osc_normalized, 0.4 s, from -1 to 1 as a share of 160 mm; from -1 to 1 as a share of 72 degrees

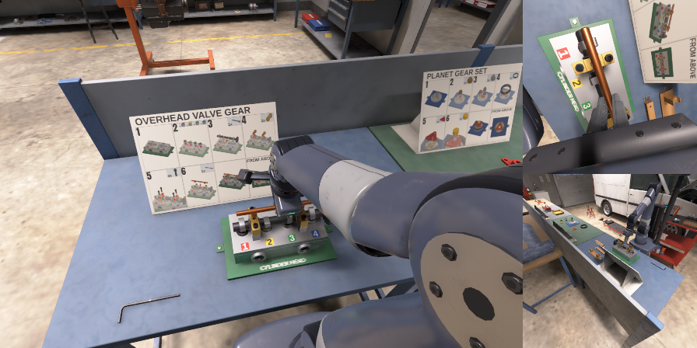R 383 20 161, 28 0 -96, 96 0 28, 11. Base. Head -11 46. Camera 19 138 666, 68 -14 -72, -20 -98 0

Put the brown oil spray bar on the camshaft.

[0.002, -0.002, -0.084, 0.000, 0.000, 0.000, 1.00, 0.000, 0.000, 0.000, 0.000, 0.000]
